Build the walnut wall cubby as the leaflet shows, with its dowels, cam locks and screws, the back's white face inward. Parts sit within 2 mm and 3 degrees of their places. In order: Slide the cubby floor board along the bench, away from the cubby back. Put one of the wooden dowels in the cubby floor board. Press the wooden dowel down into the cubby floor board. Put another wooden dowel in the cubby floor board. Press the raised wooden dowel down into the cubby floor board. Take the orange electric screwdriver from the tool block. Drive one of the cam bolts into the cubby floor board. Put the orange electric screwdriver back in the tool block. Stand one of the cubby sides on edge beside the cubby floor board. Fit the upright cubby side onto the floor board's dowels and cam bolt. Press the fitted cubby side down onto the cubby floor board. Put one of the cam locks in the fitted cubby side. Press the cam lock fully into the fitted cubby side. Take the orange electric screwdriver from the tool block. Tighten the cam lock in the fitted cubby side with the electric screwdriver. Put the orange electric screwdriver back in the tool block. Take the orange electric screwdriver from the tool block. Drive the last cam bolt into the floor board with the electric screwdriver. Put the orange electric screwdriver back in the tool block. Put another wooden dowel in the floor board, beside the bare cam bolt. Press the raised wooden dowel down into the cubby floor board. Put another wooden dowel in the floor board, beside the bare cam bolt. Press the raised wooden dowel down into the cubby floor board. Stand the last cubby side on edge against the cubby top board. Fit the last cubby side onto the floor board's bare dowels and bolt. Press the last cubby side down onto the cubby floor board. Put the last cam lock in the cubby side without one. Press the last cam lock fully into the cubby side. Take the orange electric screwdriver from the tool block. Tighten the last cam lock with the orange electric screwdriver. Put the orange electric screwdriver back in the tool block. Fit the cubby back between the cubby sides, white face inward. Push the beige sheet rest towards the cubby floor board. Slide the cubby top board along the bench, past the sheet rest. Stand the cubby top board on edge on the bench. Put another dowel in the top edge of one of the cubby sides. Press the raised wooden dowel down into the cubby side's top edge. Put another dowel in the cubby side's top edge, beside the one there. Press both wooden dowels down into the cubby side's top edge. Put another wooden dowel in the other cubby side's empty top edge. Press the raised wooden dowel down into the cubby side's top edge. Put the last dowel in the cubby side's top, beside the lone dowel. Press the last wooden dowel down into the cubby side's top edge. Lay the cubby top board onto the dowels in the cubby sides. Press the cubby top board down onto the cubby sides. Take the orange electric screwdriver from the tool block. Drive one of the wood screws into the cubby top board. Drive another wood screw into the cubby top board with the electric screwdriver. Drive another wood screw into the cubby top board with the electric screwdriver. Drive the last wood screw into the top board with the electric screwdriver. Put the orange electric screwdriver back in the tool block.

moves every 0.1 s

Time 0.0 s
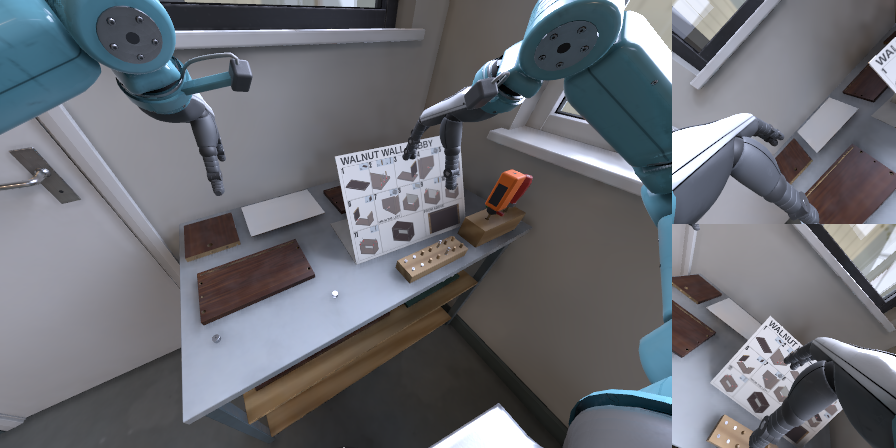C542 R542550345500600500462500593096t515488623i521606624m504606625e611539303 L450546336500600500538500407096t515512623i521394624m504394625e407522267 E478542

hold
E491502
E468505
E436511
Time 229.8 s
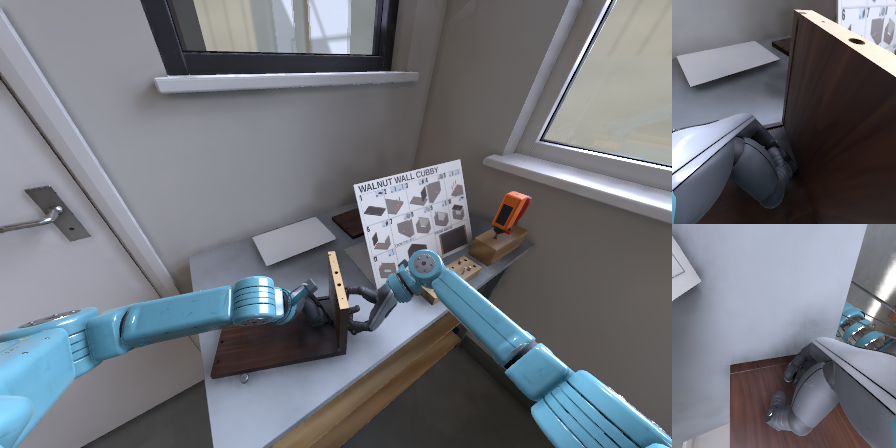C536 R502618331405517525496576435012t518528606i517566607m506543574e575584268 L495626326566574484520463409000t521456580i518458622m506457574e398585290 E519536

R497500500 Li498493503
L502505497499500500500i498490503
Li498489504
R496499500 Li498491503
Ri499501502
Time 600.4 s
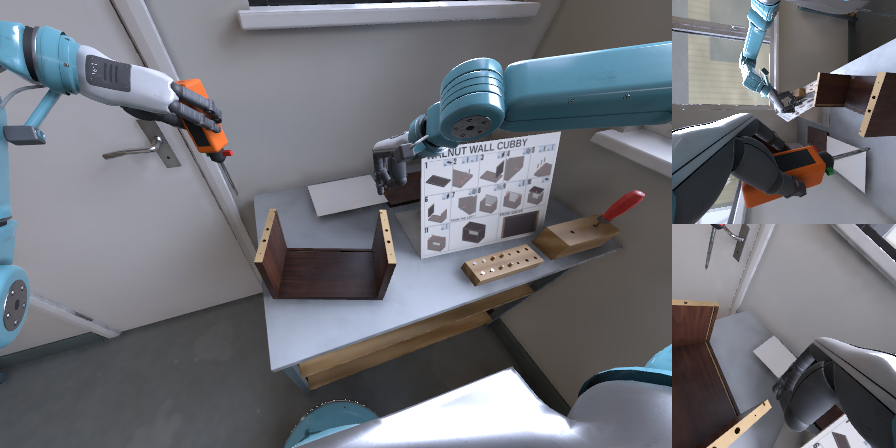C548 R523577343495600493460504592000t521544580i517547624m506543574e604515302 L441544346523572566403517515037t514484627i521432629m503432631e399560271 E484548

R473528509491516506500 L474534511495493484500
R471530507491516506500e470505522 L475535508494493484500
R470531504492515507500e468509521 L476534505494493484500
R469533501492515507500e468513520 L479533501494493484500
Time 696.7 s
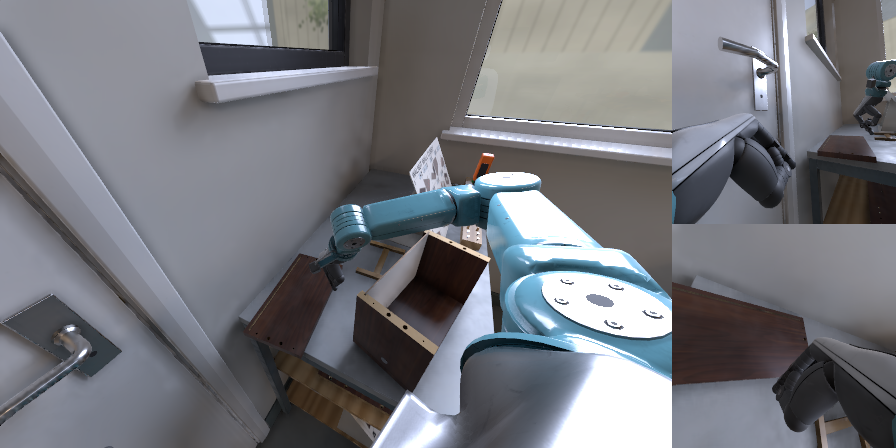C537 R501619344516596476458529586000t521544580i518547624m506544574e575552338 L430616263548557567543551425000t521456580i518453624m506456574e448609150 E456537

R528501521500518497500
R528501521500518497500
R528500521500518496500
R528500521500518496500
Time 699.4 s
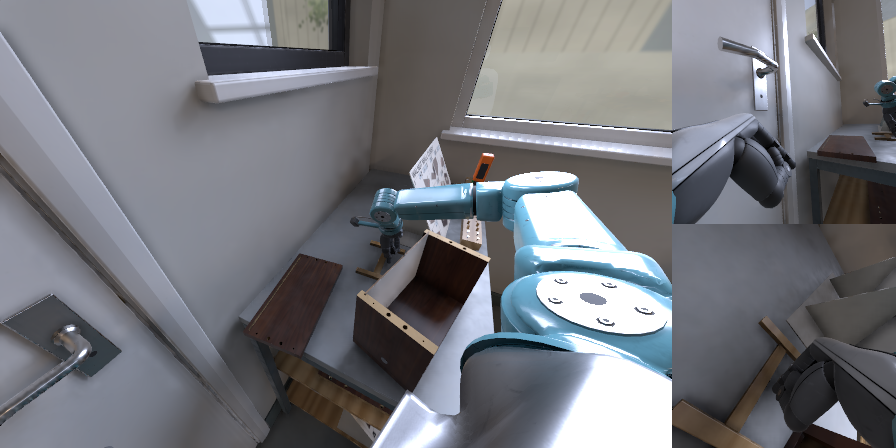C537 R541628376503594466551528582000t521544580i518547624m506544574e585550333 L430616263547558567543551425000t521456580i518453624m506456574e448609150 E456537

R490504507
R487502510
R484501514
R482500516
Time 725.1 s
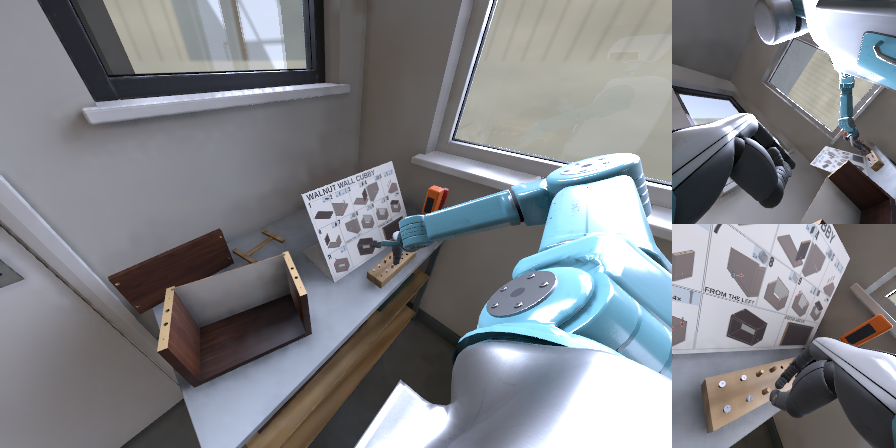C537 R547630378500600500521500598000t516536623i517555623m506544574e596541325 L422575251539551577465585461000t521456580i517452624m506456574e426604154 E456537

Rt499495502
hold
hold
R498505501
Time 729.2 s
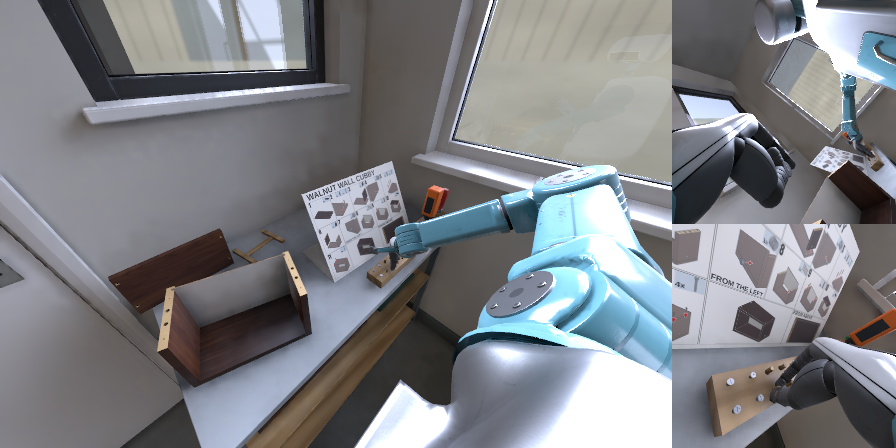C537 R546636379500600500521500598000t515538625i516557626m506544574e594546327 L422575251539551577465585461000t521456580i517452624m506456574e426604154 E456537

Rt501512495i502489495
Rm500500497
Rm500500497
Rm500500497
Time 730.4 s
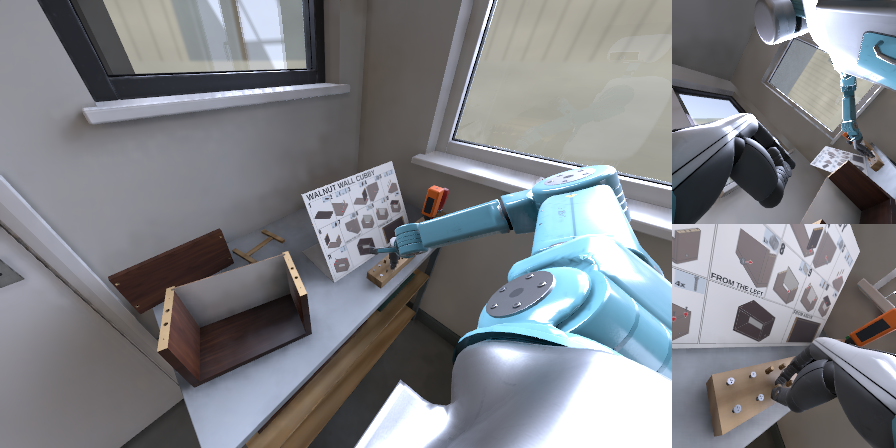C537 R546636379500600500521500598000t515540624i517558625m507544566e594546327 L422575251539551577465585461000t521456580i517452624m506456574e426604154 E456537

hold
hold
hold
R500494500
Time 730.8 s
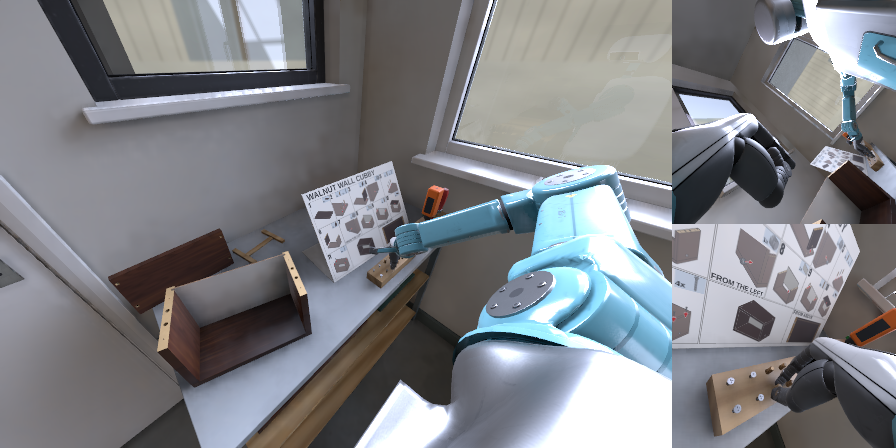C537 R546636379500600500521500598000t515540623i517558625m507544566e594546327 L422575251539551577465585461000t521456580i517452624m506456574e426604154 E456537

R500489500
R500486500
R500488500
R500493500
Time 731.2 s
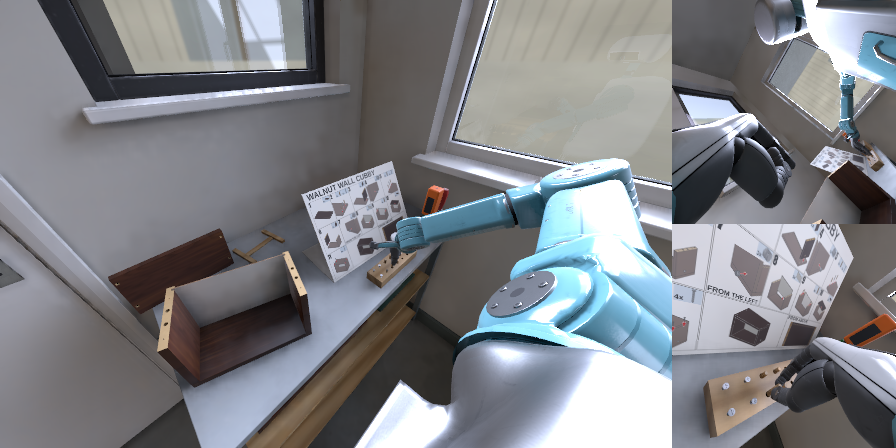C537 R546632379500600500521500598000t515540623i517558625m507544566e595543326 L422575251539551577465585461000t521456580i517452624m506456574e426604154 E456537

hold
hold
hold
hold
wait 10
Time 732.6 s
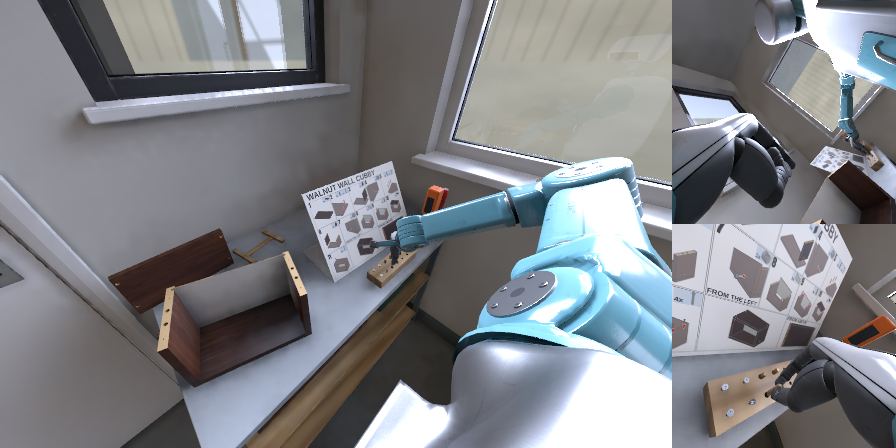C537 R546631379500600500520500598000t515540623i517558625m507544566e595542326 L422575251539551577465585461000t521456580i517452624m506456574e426604154 E456537

R500493500
R500487500
R500484500
R500487500
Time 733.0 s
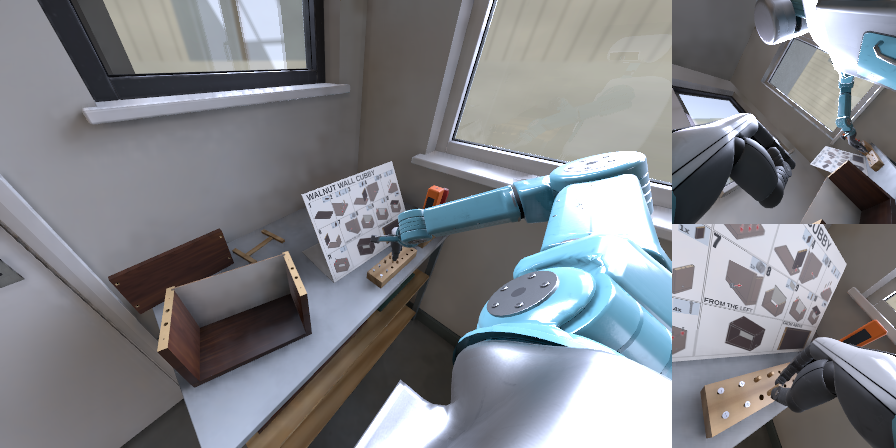C537 R546626379500600500521500598000t515540623i517558625m507544566e596540325 L422575251539551577465585461000t521456580i517452624m506456574e426604154 E456537

R500492500
hold
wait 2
R500501500 L500499500
L500497500e502500503
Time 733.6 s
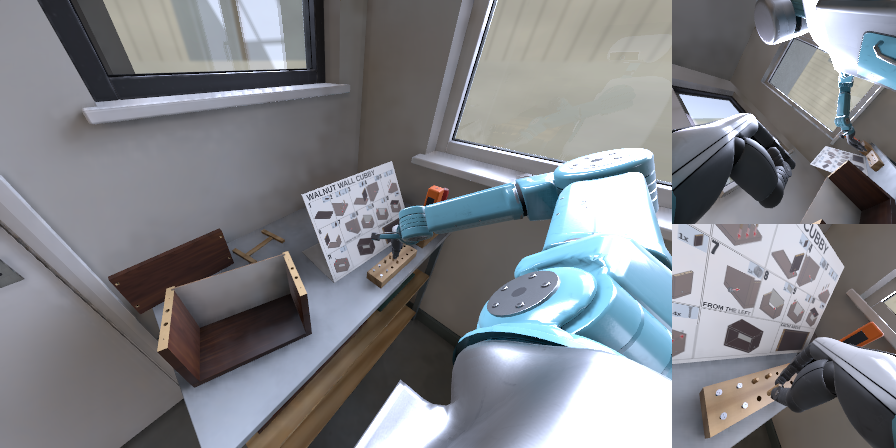C537 R546624379500600500520500598000t515540623i517558625m507544566e597538325 L422574251539551577465585461000t521456580i517452624m506456574e426604154 E456537

Re500501501 L500493500e504499506
Re499500501 L500490500e505496507
R500501500e498499502 L501488500e505492506
Re498497502 L500486500e505489505
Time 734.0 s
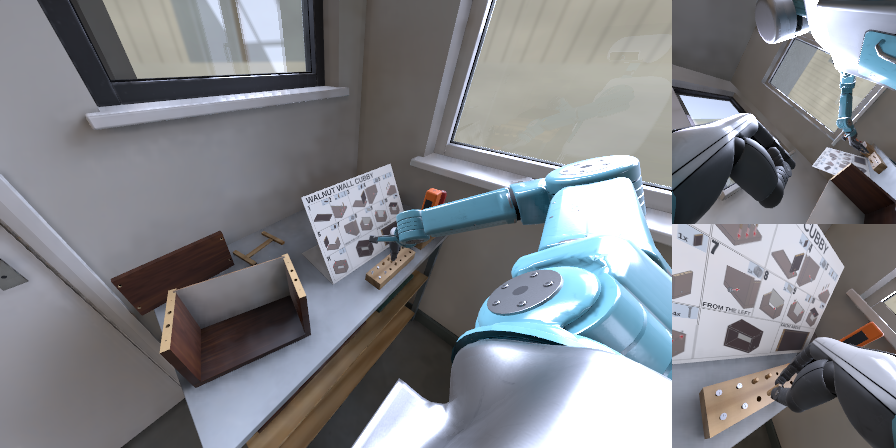C537 R545628380500600500520500598000t515540623i517558625m507544566e595542326 L421574252538551577465585461000t521456580i517452624m506456574e426606158 E456537

Re497497502 L500483500e504486505
Re497496502 L500481500e504484505
Re496495502 L500480500e503482505
Re496495501 L500479500e503481504
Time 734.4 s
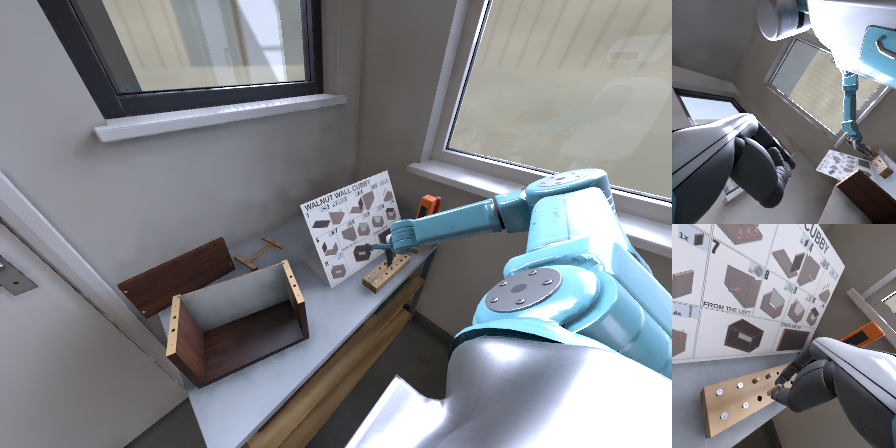C537 R543637382500600500521500598000t515541623i517558625m507544566e592548329 L419574254539551577465585461000t521456580i517452624m506456574e426607162 E456537

Re496495501 L500478500e503481504
Re496495500 L500479500e503481504
Re495495500 L500480500e503481503
Re495495500 L500481500e502481502
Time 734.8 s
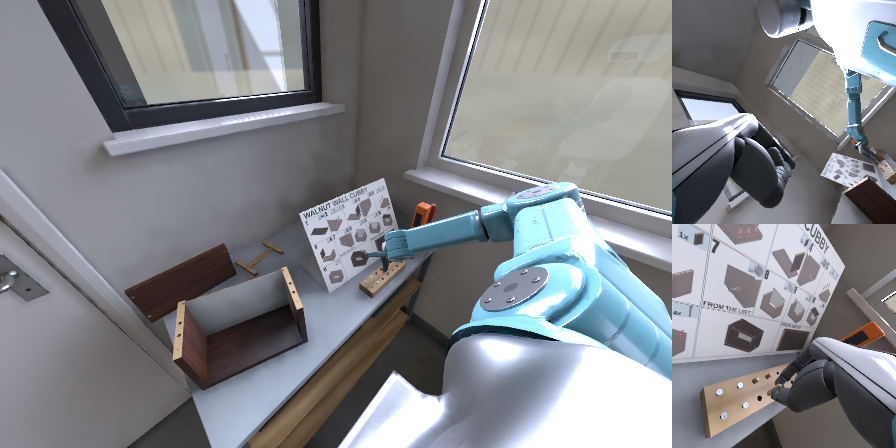C537 R541646384500600500520500598000t515541623i517558625m507544566e589555331 L417575256539551577465585461000t521456580i517452624m506456574e425608165 E456537

Re495495500 L500482500e502483503
R500499500e496495500 L500484500e502485503
Re496496499 L500486500e502487503
Re497497499 L500489500e501490502
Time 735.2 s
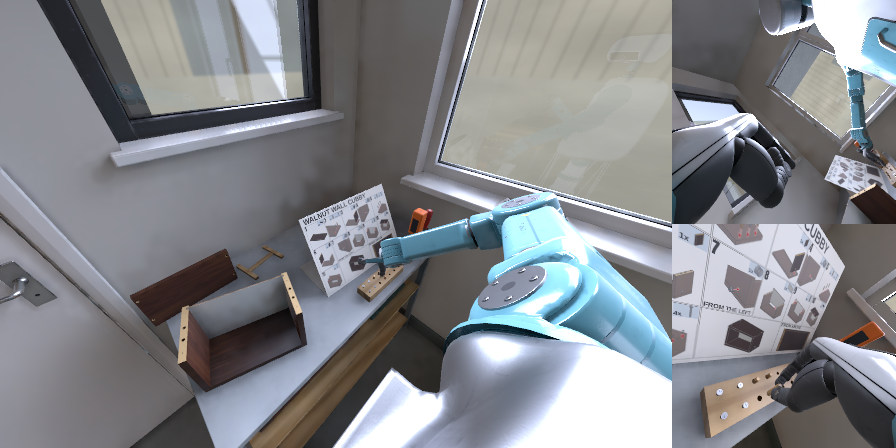C537 R540653385500600500520500598000t515541623i517558625m507544566e586560332 L416575257539551577465585461000t521456580i517452624m506456574e425609168 E456537

R500499500501500500500 L499492500e501493502
Le501497502
hold
hold
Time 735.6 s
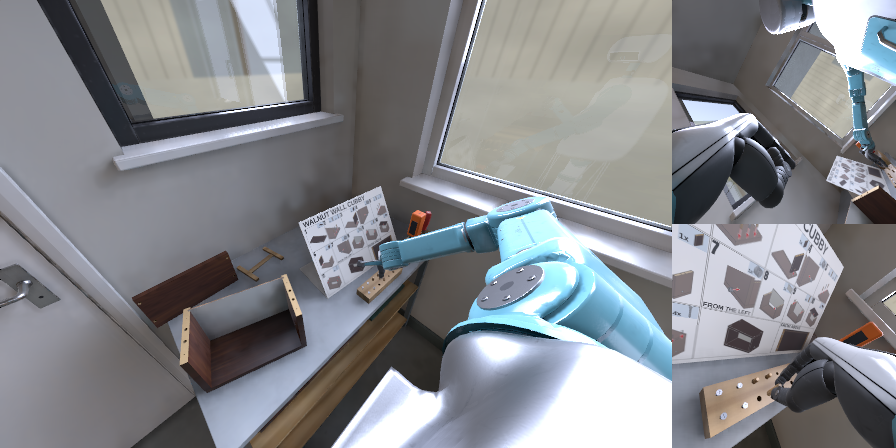C537 R540655385500600500521500598000t515541623i517558625m507544566e585562332 L415575257539551577465585461000t521456580i517452624m506456574e425609169 E456537

hold
R492495496500497500500
R484490491501493500500
R474484485501488500500
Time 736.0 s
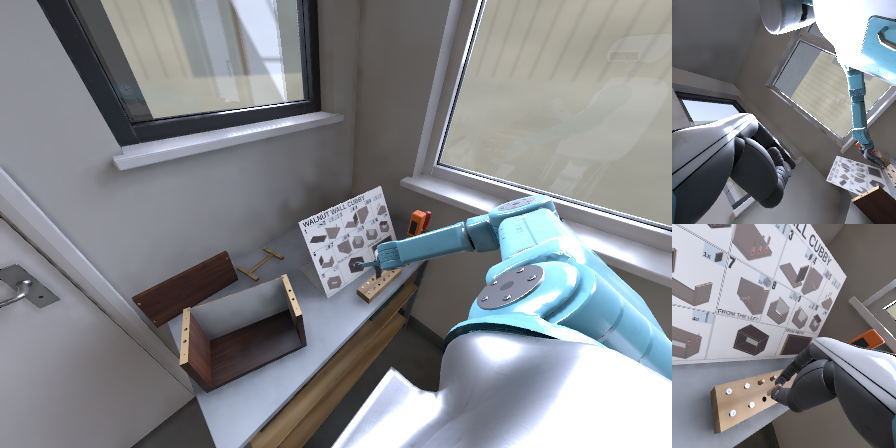C537 R535652383500600501514499599000t515541623i517558625m507544566e585561332 L415575257539551577465585461000t521456580i517452624m506456574e425609169 E456537

R466480480502484501500
R461478477502482501500
R460477476502482501500
R459476475502482501500
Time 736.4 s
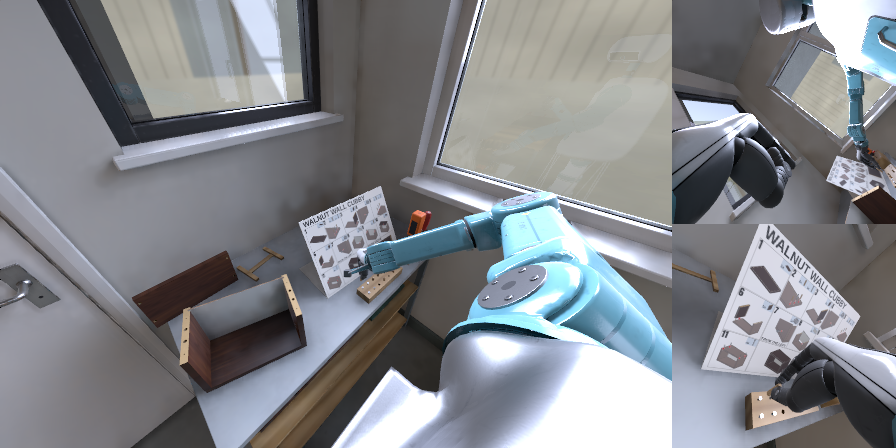C537 R521644374498600504491496600000t515541623i517558625m507544566e585559332 L415575257539551577465585461000t521456580i517452624m506456574e425609169 E456537

R459476475502481501500
R458477476501481501500
R459477476501481501500
R459476476502481501500
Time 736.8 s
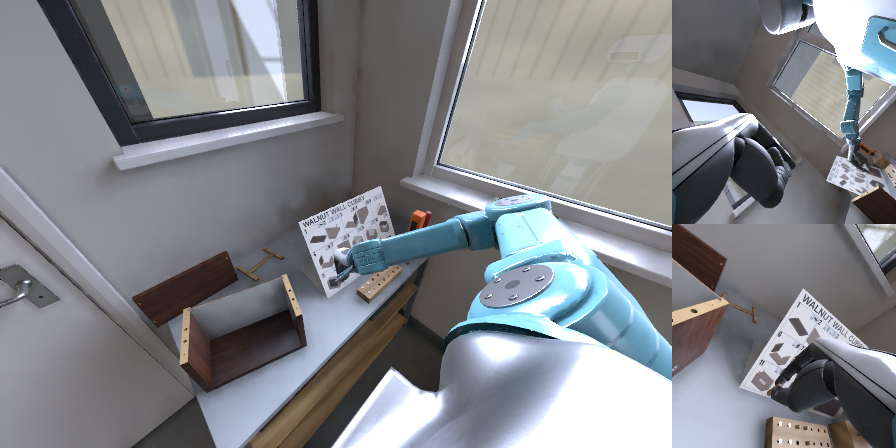C537 R502633363496600506461493592000t515541623i517558625m507544566e583561333 L416575257539551577465585461000t521456580i517452624m506456574e425609169 E456537

R459477476502481501500
R459477476502482501500e484506508
R459477476502482502500e482505509
R460477476502482502500
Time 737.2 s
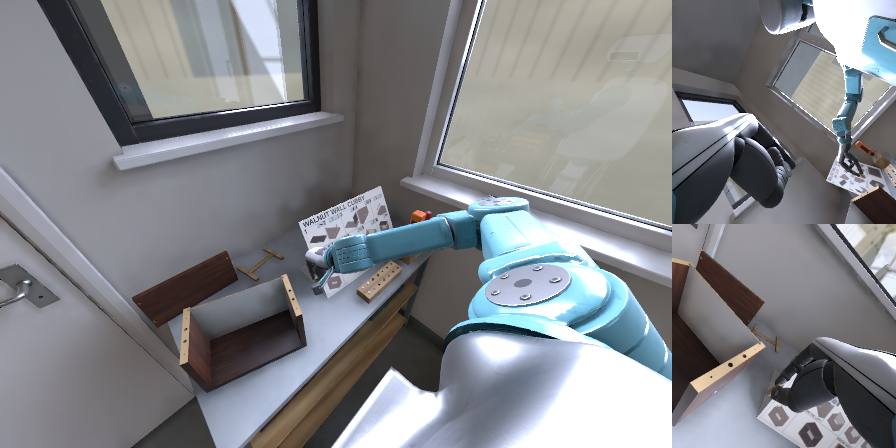C537 R484623353492599508439489578000t515541623i517558625m507544566e577563336 L416575257539551577465585461000t521456580i517452624m506456574e425609169 E456537

R464480478501483501500
R473492484501487501500
R483506490501492500500
R492512495500496500500
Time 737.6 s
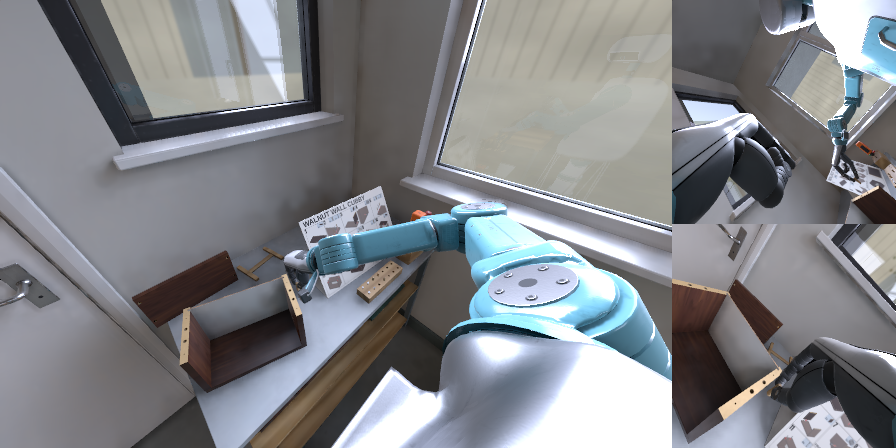C537 R474621346491599508426488567000t515541623i517558625m507544566e569567339 L416575257538551577465585461000t521456580i517452624m506456574e425609169 E456537

R497509498
R500505500
hold
hold
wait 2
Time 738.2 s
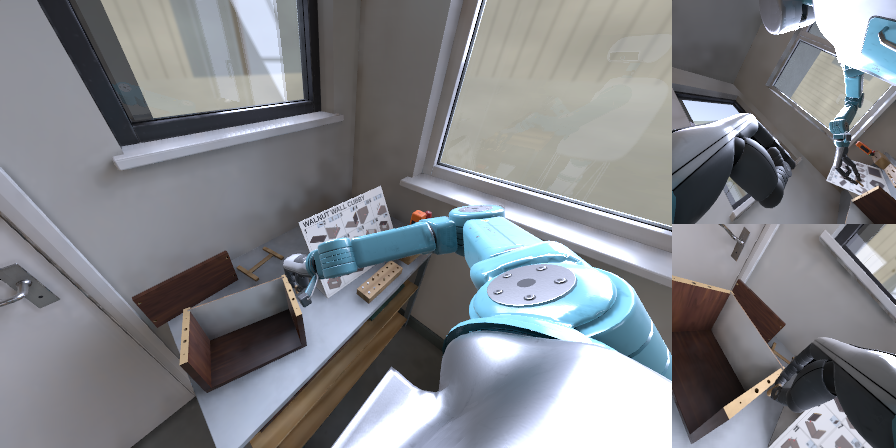C537 R474623346490599508426488566000t515541623i517558625m507544566e569568338 L416575257538551577465585461000t521456580i517452624m506456574e425609169 E456537

R500500500500497500500
R499500500500494500500
R499500500500492500500
R499500500499491500500
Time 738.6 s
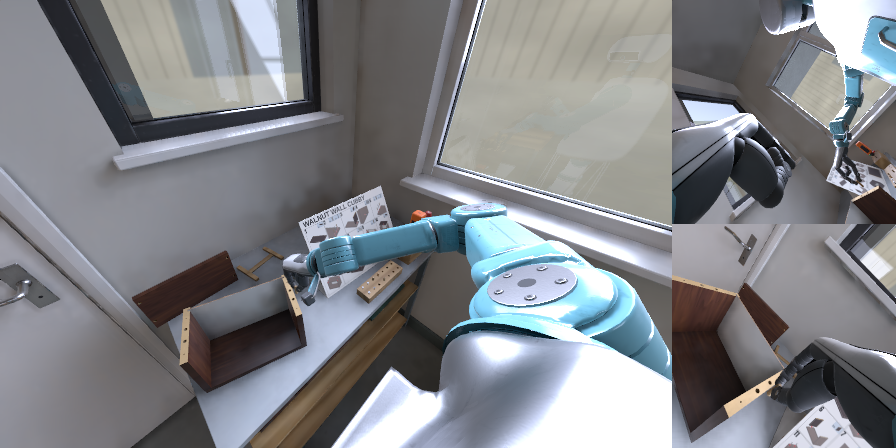C537 R473623346490599507422488561000t515541623i517558625m507544566e570567338 L416575257539551577465585461000t521456580i517452624m506456574e425609169 E456537

R499501500499490500500
R498501500499490500500
R498501499499490501500
R499501499499490501500
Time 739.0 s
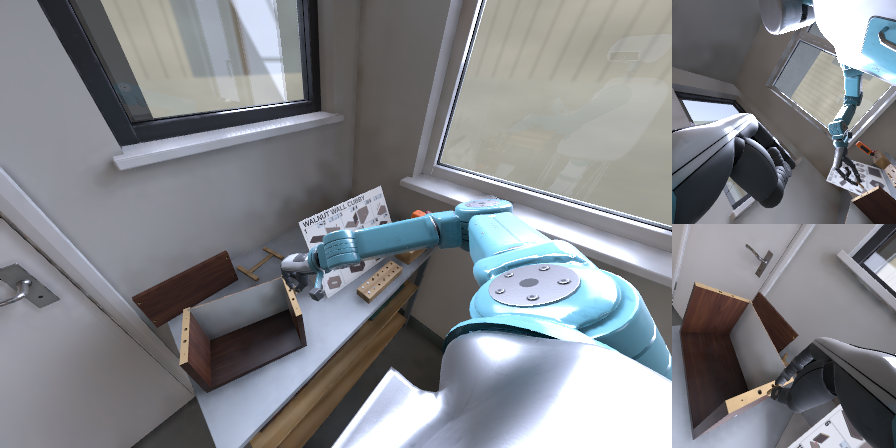C537 R473623346488599504414488549000t515541623i517558625m507544566e571565338 L416575257539551577465585461000t521456580i517452624m506456574e425609169 E456537

R499501499500490500500
R498500499500490500500
R498500500499490500500
R499501500499490500500
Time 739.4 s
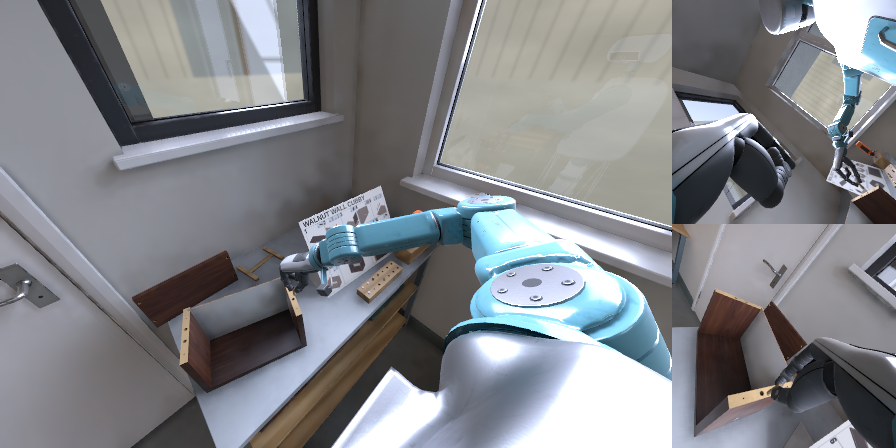C537 R472624345488599502407488536000t515541623i517558625m507544566e572564339 L416575257539551577465585461000t521456580i517452624m506456574e425609169 E456537

R499501500499490500500
R499501499499491500500
R498501499499491500500
R498501500499490500500
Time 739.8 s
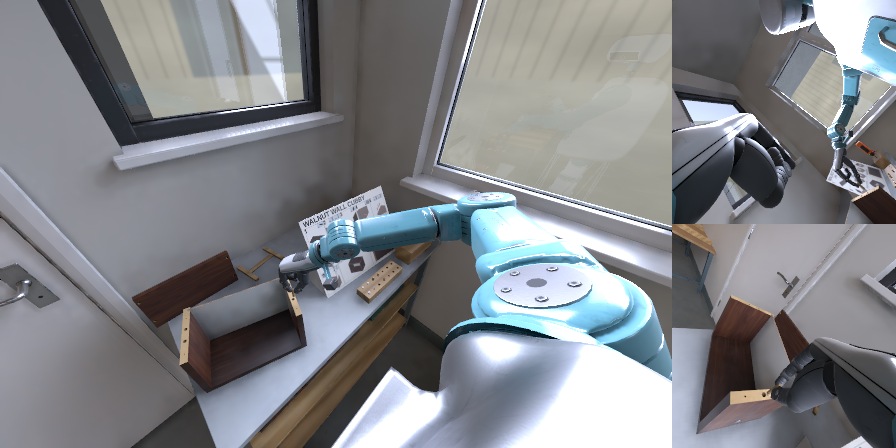C537 R472624345488599499404488524000t515541623i517558625m507544566e571562339 L416575257538551577465585461000t521456580i517452624m506456574e425609169 E456537

R498501500500490500500
R499501499500491500500
R499503499499494500500
R499505500499496500500
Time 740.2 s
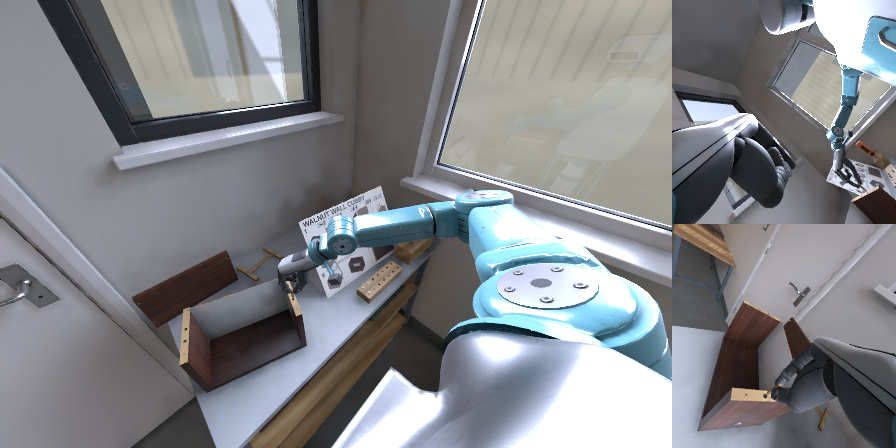C537 R471624345488599497401489511000t515541623i517558625m507544566e570562340 L416575257538551577465585461000t521456580i517452624m506456574e425609169 E456537

R500505500
hold
hold
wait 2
R500501500
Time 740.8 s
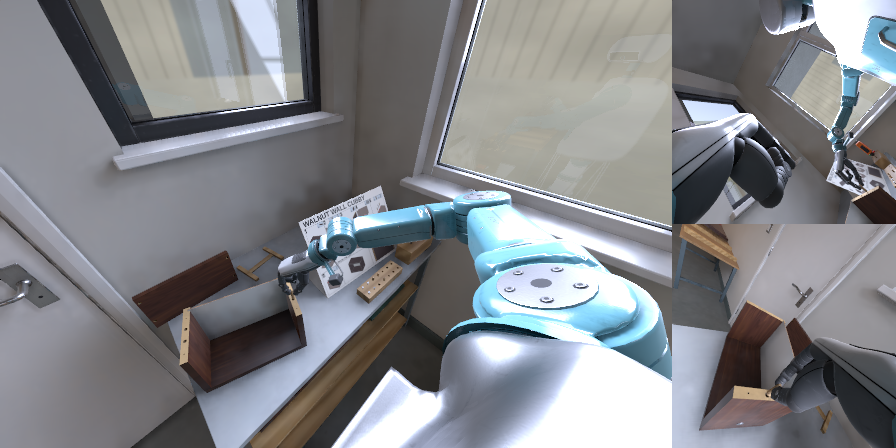C537 R471626345488599496401489509000t515541623i517558625m507544566e570562340 L416575257539551577465585461000t521456580i517452624m506456574e425609169 E456537

R500503500
R500504500
R500503500
R500503500
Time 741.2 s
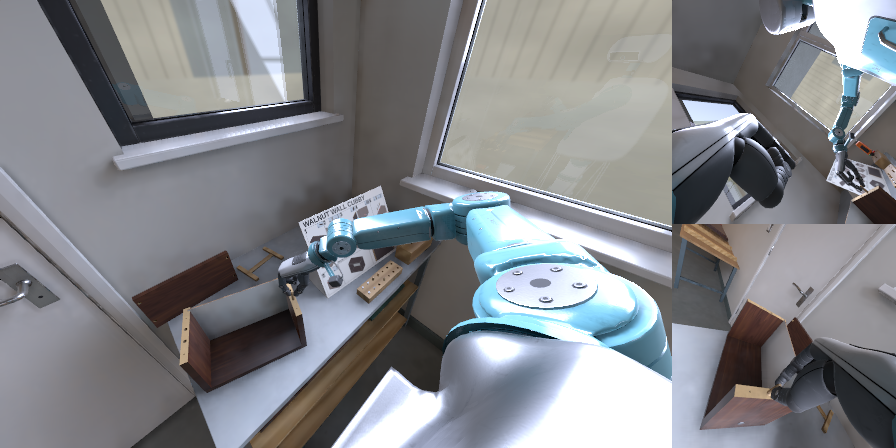C537 R471627344488599496401489509000t515541623i517558625m507544566e570563340 L416575257538551577465585461000t521456580i517452624m506456574e425609169 E456537

R500503500
hold
R500501500
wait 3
Rt501505499i500496499
Rt500499500i500499500
Ri500501500
Rt500498500i500501500
Rt500498500i500502500
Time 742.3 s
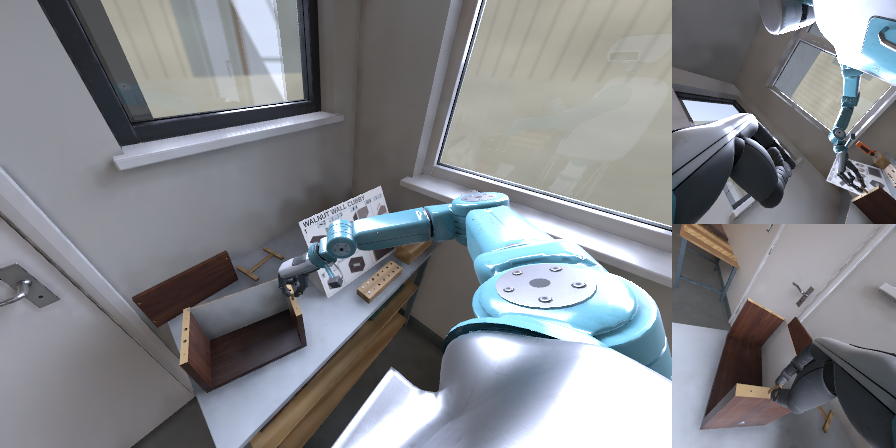C537 R471628344488599496401489509000t515539624i517560626m507544566e569563340 L416575257539551577465585461000t521456580i517452624m506456574e425609169 E456537

Rt500497500i500503500
hold
Rt500496500i499501499m500500502
Rt501496501i499500500m500499505
Rm500500502
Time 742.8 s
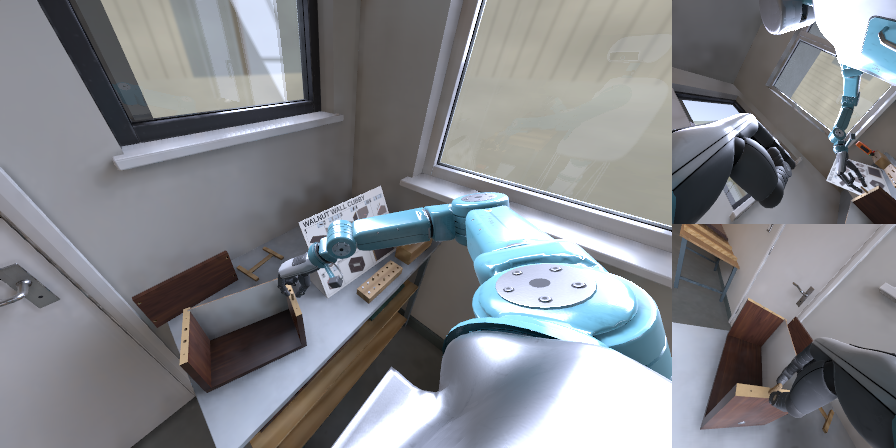C537 R471628344488599496401489509005t515534624i516563626m507543570e569563340 L416575257539551577465585461000t521456580i517452624m506456574e425609169 E456537

Rt500497500i499500500m500500502
Rm500500502
R500496500t500499500
R500488500m500500502
R503485500m500500502
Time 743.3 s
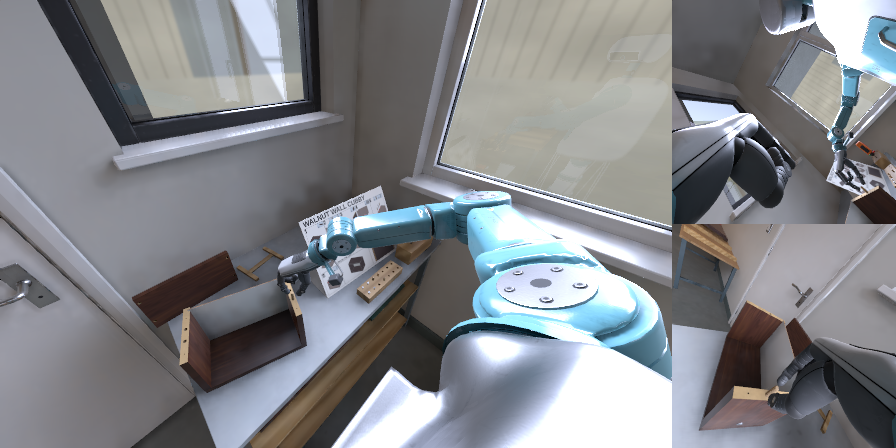C537 R471625345488599496401489509007t515531624i516563625m507543572e570562340 L416575257539551577465585461000t521456580i517452624m506456574e425609169 E456537

R509490499m500500502
R511496498
R507499499
hold
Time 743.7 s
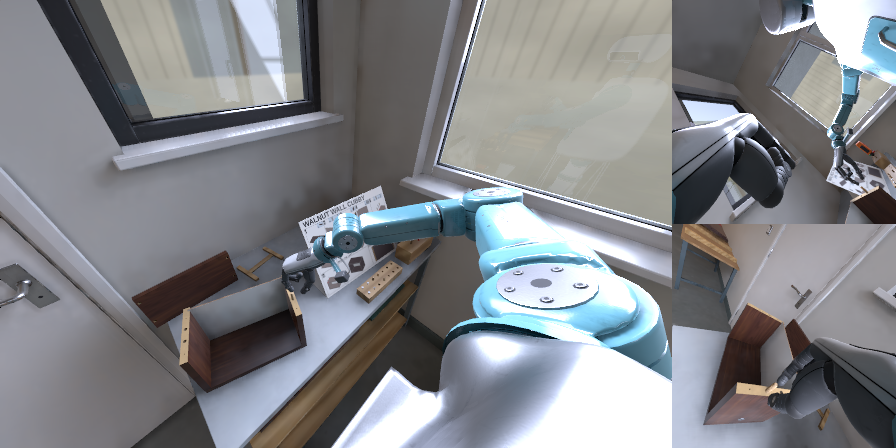C537 R474623344488599496401489509007t515531624i516563625m507543574e573560339 L415575257538551577465585461000t521456580i517452624m506456574e425609169 E456537

hold
R500504500
R500508500
R500511500e497501501
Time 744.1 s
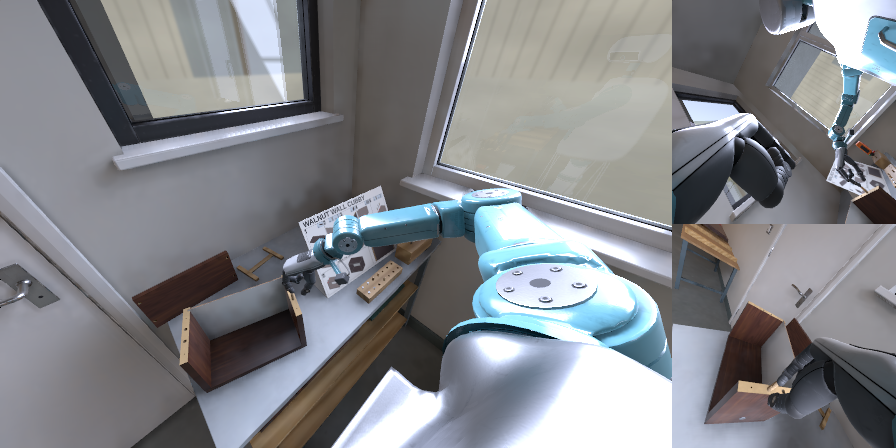C537 R474625344488599496401488509006t515532624i516562625m507543574e573560339 L416575257538551577465585461000t521456580i517452624m506456574e425609169 E456537

R500511500
R501513500 L500500501
R501516500500500499500
R502518500i499502501
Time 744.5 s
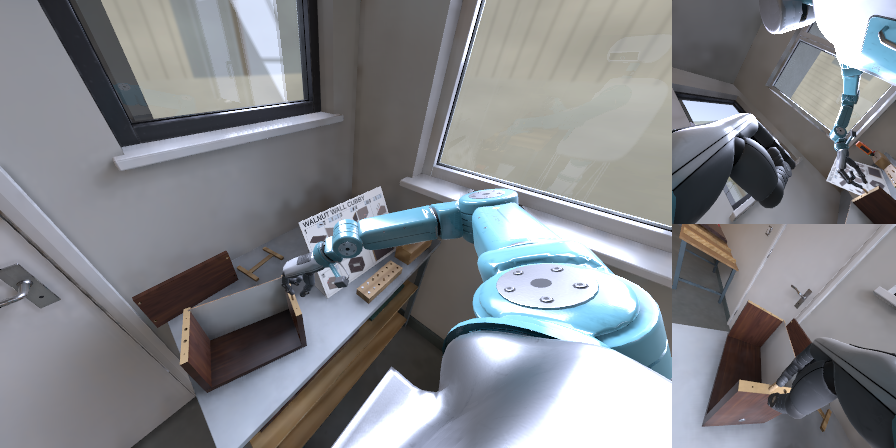C537 R473627345486599497401486509005t515532624i516559624m507543574e572561340 L416575257538551577465585461000t521456580i517452624m506456574e425609169 E456537

R503520499i499503502
R503522499i499505502
R504523499
R504522499i499508502
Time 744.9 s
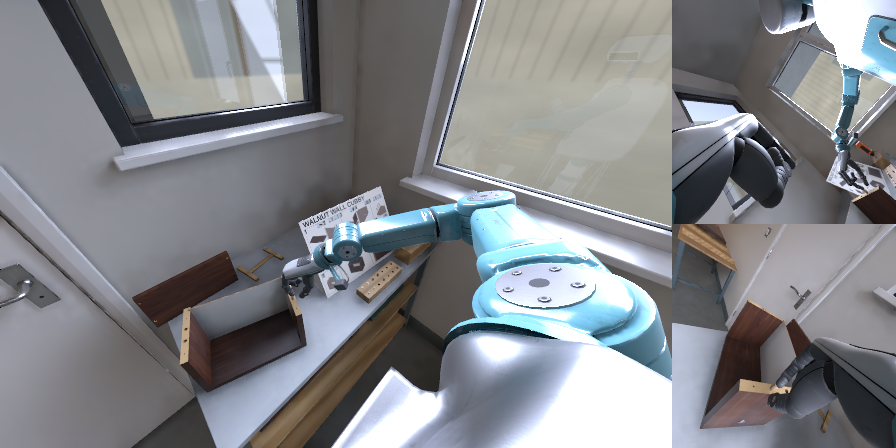C537 R472628345484599497402485509004t515531624i516558624m507543574e571562340 L415575257538551577465585461000t521456580i517452624m506456574e425609169 E456537

Ri498509503
Ri498510503
Ri498511503
R505519499i498512503
R505514499i498513504
R504507500i498513504
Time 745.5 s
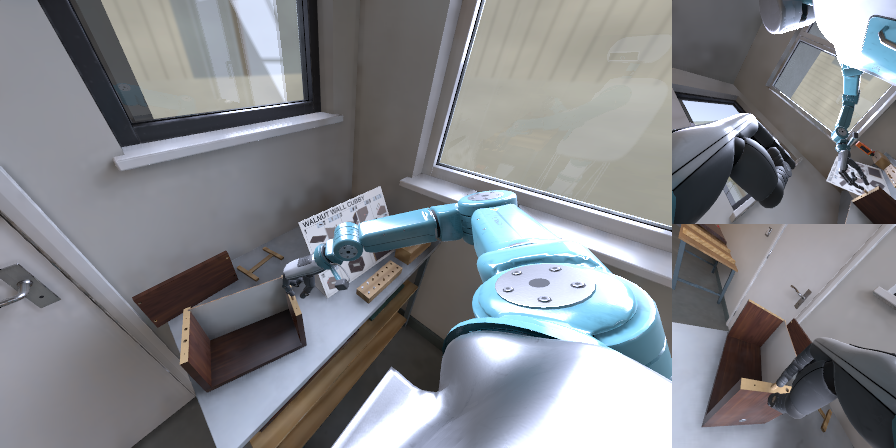C537 R473628345485599497401486509005t515531624i516560625m507543574e572562340 L416575257538551577465585461000t521456580i517452624m506456574e425609169 E456537

R503498500i498513503
R501490500
R498484500i499503500
R499485500i501494498
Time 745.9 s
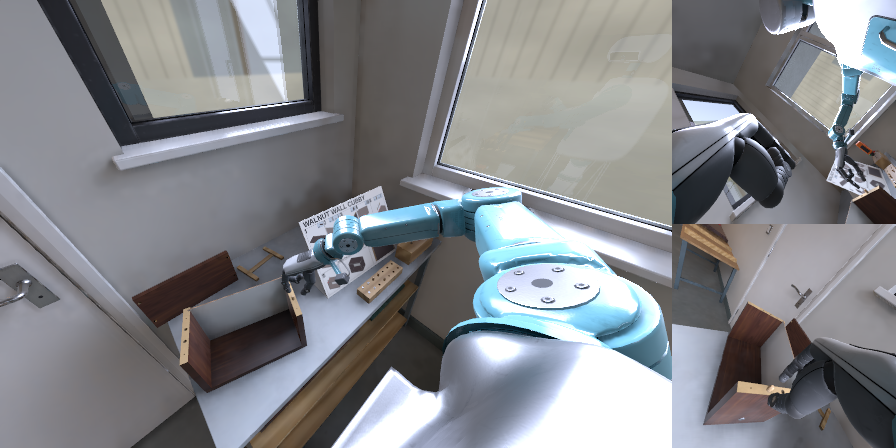C537 R474624344488599496401488509010t515531624i514570627m507544574e573560339 L416575257539551577465585461000t521456580i517452624m506456574e425609169 E456537

R501492500i501492498
Ri501494499
hold
hold
hold
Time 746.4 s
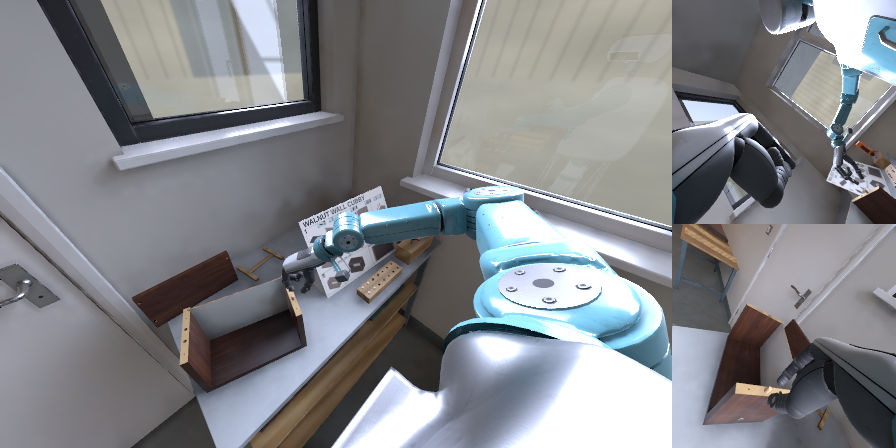C537 R474622344488599496401489509007t515531624i515563626m507543574e573559339 L416575257538551577465585461000t521456580i517452624m506456574e425609169 E456537

Rt514506500i499513501m499500505
R499500500t538522491i498541497m498511532
Rt548540476i505561486m496554551
Rt534552462i508560474m497597528
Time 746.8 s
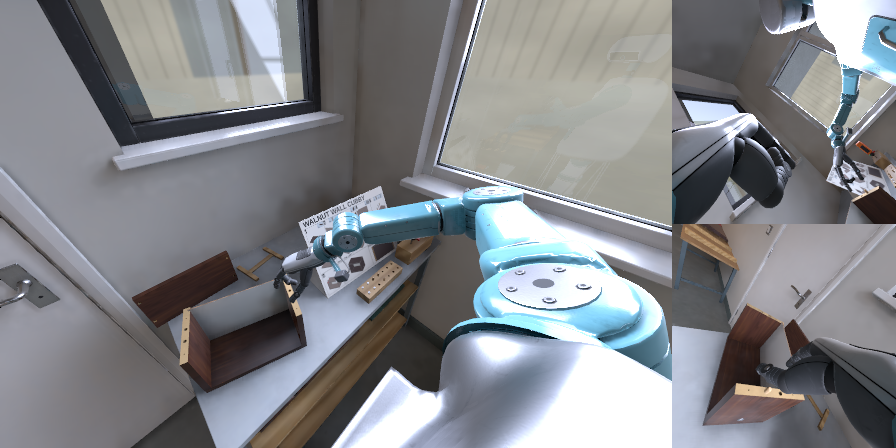C537 R474622344488599496401489509019t561559611i517613620m503574622e573559339 L416575257539551577465585461000t521456580i517452624m506456574e425609169 E456537

Rt504554456i510537478m499596493
Rt492535470i508520484m502557476
Rt492513489i504505496m502512491
Rt496499502i499494506m501493506
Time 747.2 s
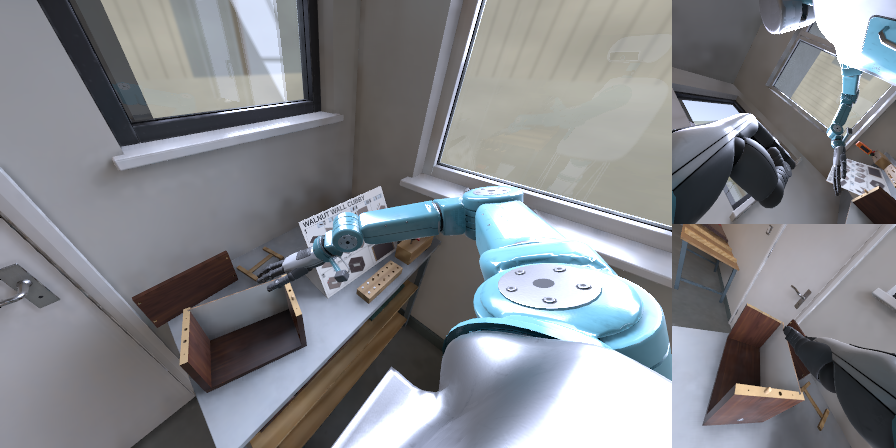C537 R474622344488599496401489509029t561602574i526641600m504650606e573559339 L416575257539551577465585461000t521456580i517452624m506456574e425609169 E456537

Rt498485511i492463525m499454520
Rt489472514i491432526m500412501
Rt477461508i495426515m502412467
Rt466457495i499444501m503445454
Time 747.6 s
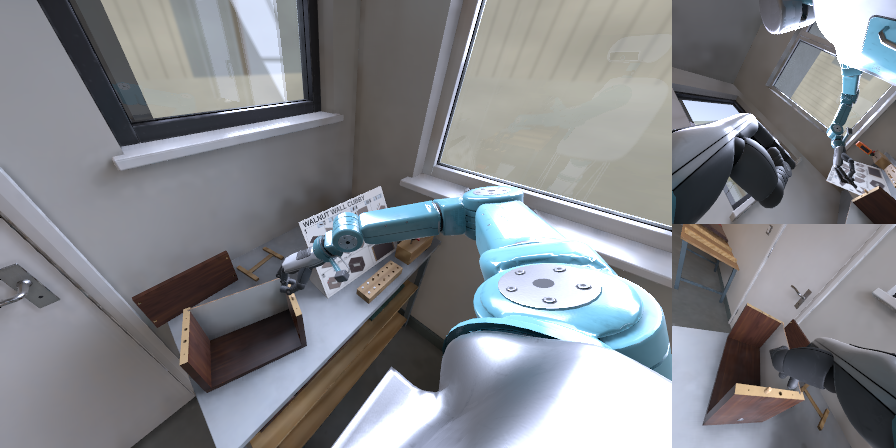C537 R474622344488599496401489509000t542569588i517567628m505551598e573559339 L416575257539551577465585461000t521456580i517452624m506456574e425609169 E456537

Rt475469495i501473497m502483469
Rt487484496i500491498
Rt494495497m500499494
R500499500i500496499m500500495
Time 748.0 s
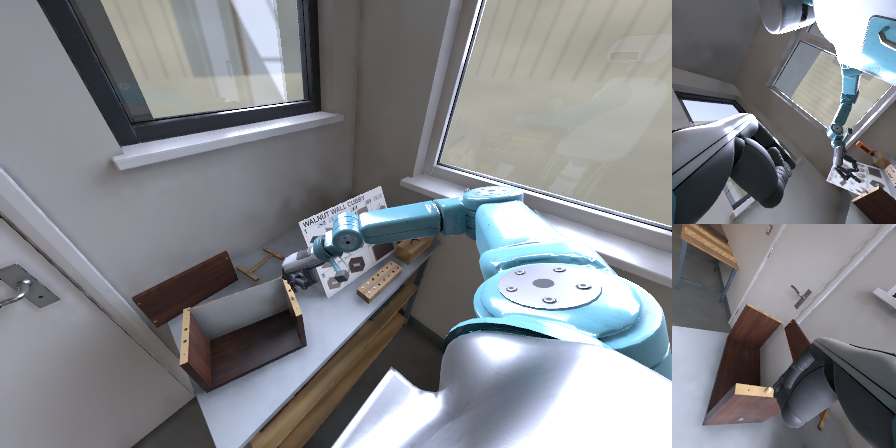C537 R474622344488599496401489509000t523545582i517550625m506544577e573559339 L416575257539551577465585461000t521456580i517452624m506456574e425609169 E456537

R499496500500502503500t497498499
R497493501500504506500t499499499
R495489501500506509500
R493488500500507511500
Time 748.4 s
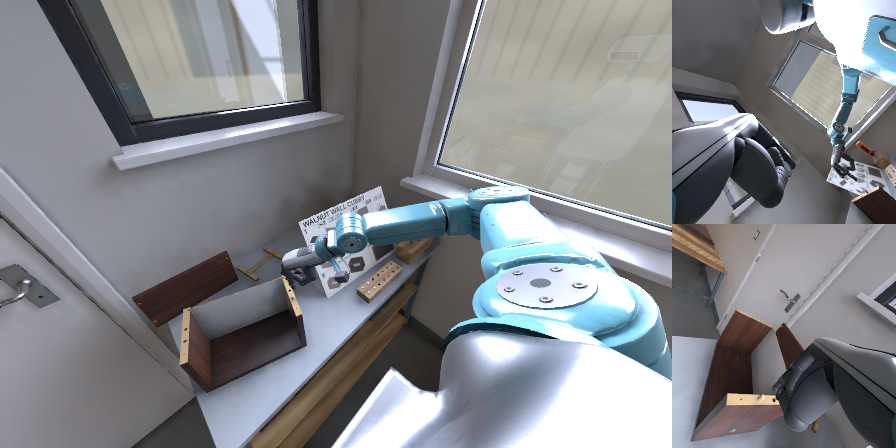C537 R472619345479598498403479515000t521544580i517548625m506544575e575559339 L416575257539551577465585461000t521456580i517452624m506456574e425609169 E456537

R495497500500506509500
R497509499500503505500
R499513500
R499511500
